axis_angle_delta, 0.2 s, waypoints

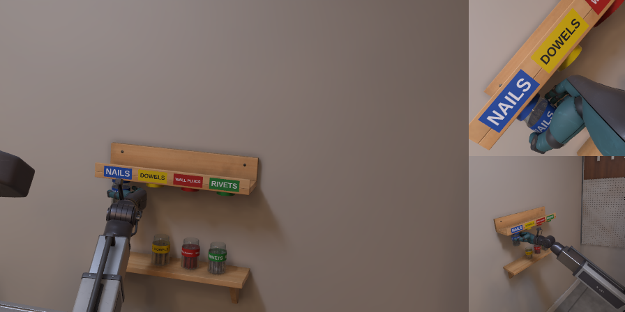R 750 186 1128, 62 78 -1, 78 -62 0, 68, tips 15 5 122, 21 88 123, 4 88 123, -13 89 119, -28 89 104. Base. Camera -980 -524 1588, 96 21 -17, 22 -97 7

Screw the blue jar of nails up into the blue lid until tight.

position: -0.2 0.1 0.1; rotation: 0.01 0.00 -1.00 29.3; gripper: 6.7; thumb: 0.0 0.1 0.0; index: 0.0 0.0 0.0; middle: 0.0 0.0 0.0; ring: 0.0 -0.1 0.0; little: 0.0 0.0 0.0
base: 0.0 0.1 0.0
